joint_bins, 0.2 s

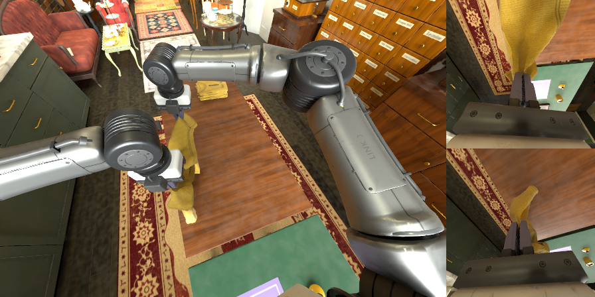R joints 107 14 -105 74 105 -82 -102, 616 -41 363, 9 2 -100, -35 -94 -5, 4. L joints 107 26 -94 118 107 -84 70, 396 38 371, -2 -3 -100, -35 -93 4, 2. Torso joints 382. Base. Head -24 58. Camera 223 -28 731, 48 -22 -85, -41 -91 0

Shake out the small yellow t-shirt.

125 141 124 142 124 136 129 18 122 115 124 125 119 136 137 1 128 128 128 128 128 128
